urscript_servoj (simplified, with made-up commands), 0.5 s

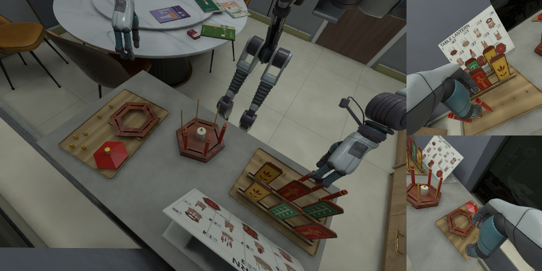R joints 131 87 -116 128 75 -50 21, 564 -361 252, 0 0 -100, 91 42 0, 56, tips 21 20 153, 33 96 154, 9 96 154. L joints 78 94 -77 129 49 -46 53, 531 449 158, 0 -1 -100, -100 -1 0, 35, tips 22 -30 153, 34 -86 155, 9 -85 155. Torso joints 500. Base. Camera 970 216 704, -48 -24 -85, -57 81 9
right: servoj([2.2939, 1.5185, -2.0312, 2.2314, 1.3079, -0.8733, 0.3676])
right: rq_move(135)
right: set_thumb([0.021, 0.020, 0.153])
right: set_index([0.033, 0.096, 0.154])
right: set_middle([0.009, 0.096, 0.154])
left: servoj([1.3591, 1.6467, -1.3526, 2.2466, 0.8618, -0.8009, 0.9198])
left: rq_move(180)
left: set_thumb([0.022, -0.030, 0.153])
left: set_index([0.034, -0.086, 0.155])
left: set_middle([0.009, -0.085, 0.155])
set_torso([0.500])
set_base([0.000, 0.000, 0.0000])

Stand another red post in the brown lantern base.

right: rq_move(136)
left: servoj([1.2749, 1.5894, -1.4128, 2.1901, 0.6849, -0.7241, 1.0347])
left: rq_move(217)
left: set_thumb([0.022, -0.040, 0.153])
left: set_index([0.034, -0.076, 0.155])
left: set_middle([0.009, -0.075, 0.155])
set_base([0.000, 0.000, -0.0002])
